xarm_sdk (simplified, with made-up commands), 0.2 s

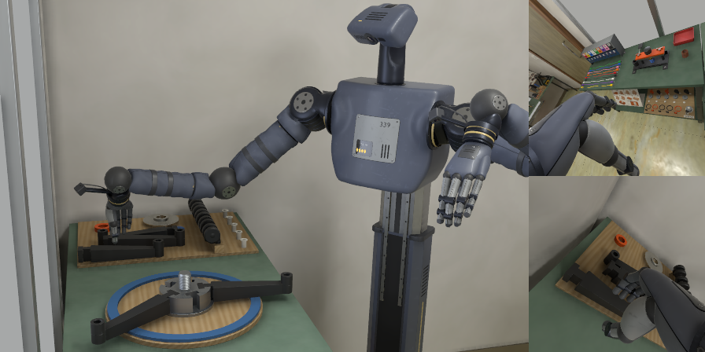R 425 -667 100, 1 1 -100, -66 -75 -1, 48, tips 15 15 124, 21 78 125, 4 78 126, -13 78 122, -28 81 109. L 440 329 384, 0 0 -100, -100 0 0, 96, tips 15 12 123, 21 -106 124, 4 -106 125, -13 -107 122, -28 -104 102. Base. Camera 1683 735 796, -79 -55 -27, -57 82 2
right.set_servo_cartesian([425.1, -667.3, 100.1, -179.2, -0.1, -41.5])
right.set_gripper_position(421)
right.move_thumb(14.9, 15.4, 124.4)
right.move_index(20.9, 78.0, 125.2)
right.move_middle(4.0, 78.0, 125.6)
right.move_ring(-12.9, 78.4, 122.1)
right.move_little(-27.7, 80.5, 109.3)
left.set_servo_cartesian([439.8, 329.5, 384.2, -180.0, 0.0, -90.0])
left.set_gripper_position(850)
left.move_thumb(15.1, 12.0, 123.1)
left.move_index(21.1, -105.7, 124.2)
left.move_middle(4.0, -106.2, 125.3)
left.move_ring(-12.6, -106.9, 121.5)
left.move_little(-28.2, -104.4, 102.2)
base.move(0.0, 0.0, 0.0)

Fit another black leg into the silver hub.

right.set_servo_cartesian([404.8, -695.8, 88.9, -180.0, -0.2, -45.1])
right.set_gripper_position(425)
right.move_thumb(15.5, 15.0, 124.5)
right.move_index(20.9, 77.9, 125.1)
right.move_middle(3.9, 77.4, 125.0)
right.move_ring(-12.9, 78.2, 122.0)
right.move_little(-27.6, 80.5, 109.4)
left.set_servo_cartesian([439.8, 329.7, 384.0, -180.0, 0.0, -90.0])
left.move_thumb(15.0, 12.0, 123.1)
